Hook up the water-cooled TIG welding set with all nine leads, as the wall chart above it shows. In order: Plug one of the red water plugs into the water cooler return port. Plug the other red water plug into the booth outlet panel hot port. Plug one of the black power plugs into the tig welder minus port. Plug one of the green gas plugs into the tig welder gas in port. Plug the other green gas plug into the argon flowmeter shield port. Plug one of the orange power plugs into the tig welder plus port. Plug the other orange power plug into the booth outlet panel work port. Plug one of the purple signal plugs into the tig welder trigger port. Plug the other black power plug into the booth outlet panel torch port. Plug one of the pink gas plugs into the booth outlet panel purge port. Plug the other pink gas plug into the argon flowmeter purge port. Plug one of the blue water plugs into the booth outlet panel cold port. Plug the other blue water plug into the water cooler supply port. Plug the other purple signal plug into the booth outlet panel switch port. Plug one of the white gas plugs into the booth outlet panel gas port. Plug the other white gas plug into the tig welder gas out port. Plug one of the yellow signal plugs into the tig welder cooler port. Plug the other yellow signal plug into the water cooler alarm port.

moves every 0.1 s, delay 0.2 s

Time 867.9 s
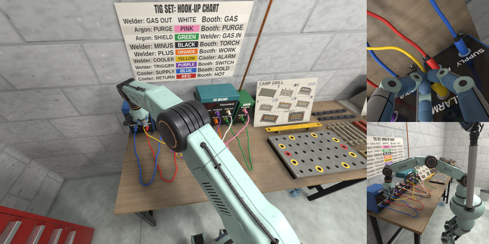C546 R447636378500598518448485584001t500490648i510502647m494498648e502560302 E492546

R501501495t500511495i488497494
R501500494t500512495i486495493m513496493
Rt500512494i485494492m514494491
R500500497i484492491m516493490
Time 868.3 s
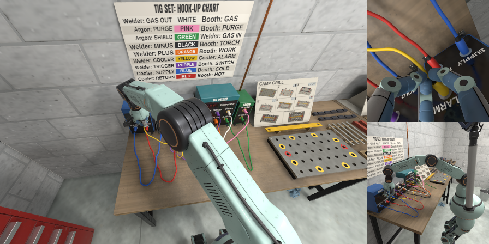C546 R448637375500598519448484584001t500492648i511504648m494501648e503556300 E492546

Rt500512493i483491490m517492489
R500500498t500512493i482491489m518491488
Rt500512493i482490489
R500500499t500505496i489494493m510495493
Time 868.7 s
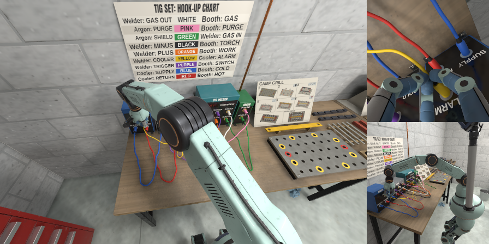C546 R448637375500598519448484584001t500493647i510505648m494502648e504556299 E492546

Rt500491499i502502497m495504497
R500500498t500482499i511507498m485510498
R500499497t500481500i512508499m483511499
R500497495t500483501i512507500m486509501
R501496494i506503501m493504501
R501492493t500499500
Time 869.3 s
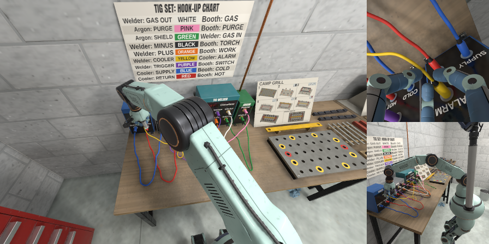C546 R448636374500598519448484584029t500476646i519511646m481510646e504555299 E492546

R501487491
R502480487t500503500i499500500
R506476484
R517474482499501500500
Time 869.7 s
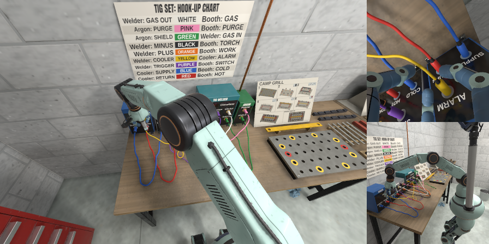C546 R449632371500598519448484584037t500473646i523513647m477513647e505550296 E492546

R529476482499503500500
R541484487500507500500
R549493493500511499500
R552498496499512499500
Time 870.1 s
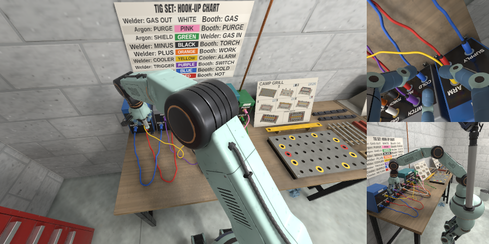C546 R458622363500598519451484585036t500474647i523513647m477513647e515536289 E492546

R552498497499511500500
R553498496499510500500
R553498496500510499500
R554499496500511499500
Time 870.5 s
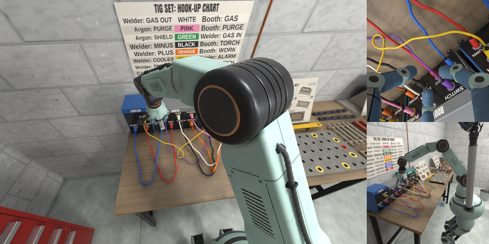C546 R480621361503598518466484593036t500474647i523513647m477513647e527527284 E492546

R553499496499510499500
R553499496499510499500
R553499496500510499500
R553499496500510500500
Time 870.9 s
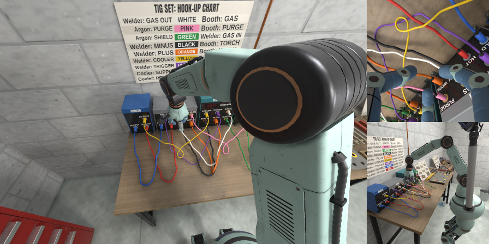C546 R507620359506598517482484597036t500474647i523513647m477513647e537521279 E492546

R554498496500511500500
R553498496500511499500
R553499496500510499500
R553499496500510499500
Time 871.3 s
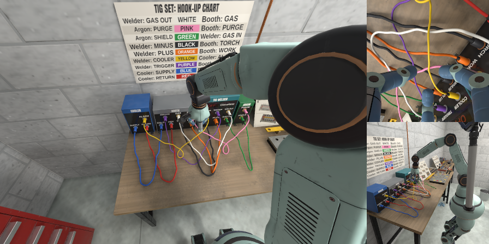C546 R527620357508598516496484599036t500474647i523513647m477513647e545517274 E492546

R553499496499510499500
R554498496499511499500
R554499496500511499500
R554499496500510499500
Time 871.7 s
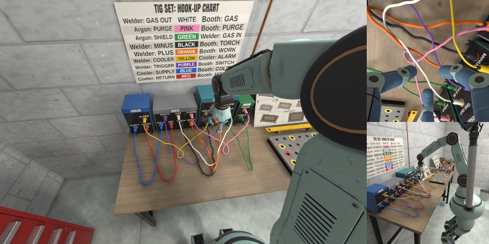C546 R553619355511598514513485598036t500474647i523513647m477513647e551515271 E492546

R553499496500510499500
R553499496500510499500
R553499497500510499500
R554499496500510499500
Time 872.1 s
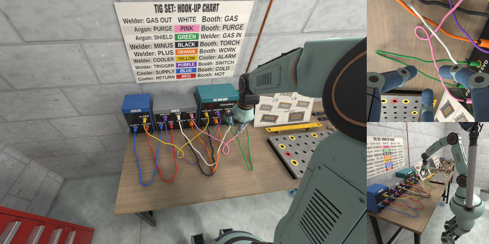C546 R573619353513598512526485595036t500474647i523513647m477513647e556515271 E492546

R554499496500511499500
R555499496500511499500
R553499496500510499500
R553499496500510499500
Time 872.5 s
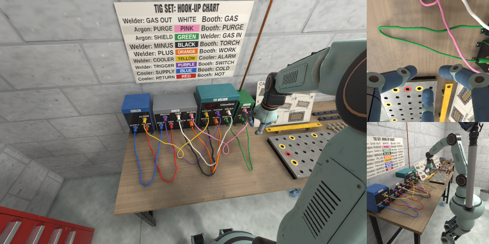C546 R597618351515598510540485590036t500474647i523513647m477513647e563517274 E492546

R552499496500510499500
R545499497500509499500
R535500498500507499500
R523500499500504499500
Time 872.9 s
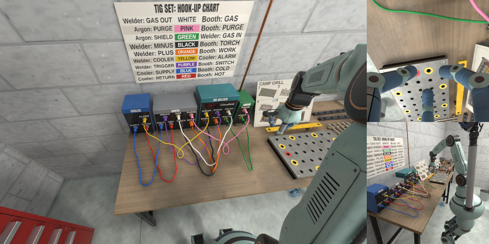C546 R620618349516598508553485583036t500474647i523513647m477513647e571520278 E492546

R514500499500503500500
R507499499
hold
R500500500
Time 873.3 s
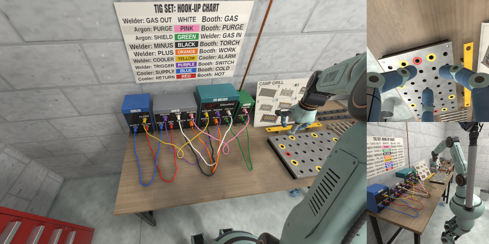C546 R629618349516598507559485580036t500474647i523513647m477513647e574522279 E492546

hold
hold
hold
hold
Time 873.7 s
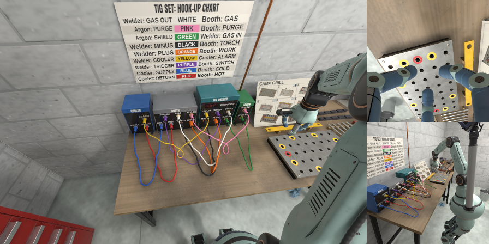C546 R629618349517598507558485580036t500474647i523513647m477513647e574522279 E492546

hold
hold
hold
hold
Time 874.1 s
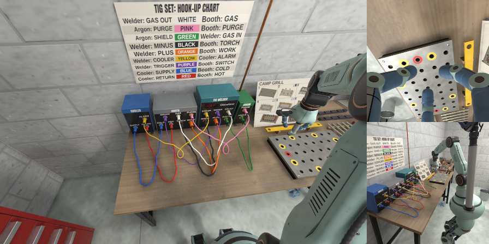C546 R629618349517598507558485580036t500474647i523513647m477513647e574522279 E492546

hold
hold
hold
hold
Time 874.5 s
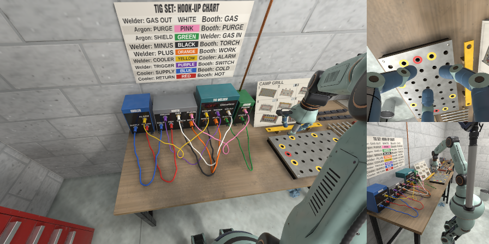C546 R629618349517598507558485580036t500474647i523513647m477513647e574522279 E492546

done
